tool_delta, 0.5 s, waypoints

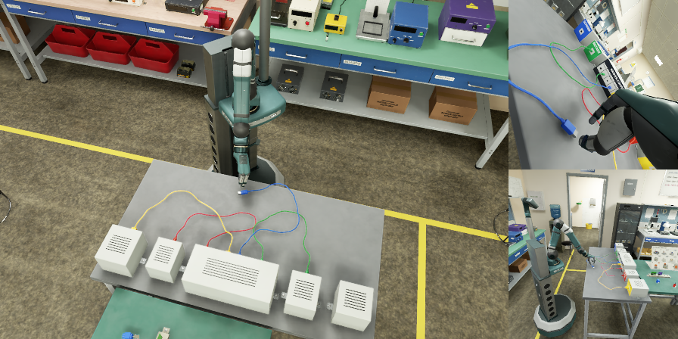R -51 1451 1053, -18 97 -17, 19 -14 -97, 15, tips 15 26 124, 15 67 126, 7 43 74. Base. Camera 2369, 0 79 61, 100 0 0

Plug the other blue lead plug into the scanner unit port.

R525512542515504493501t500500500i500500500m500500500 B500500500
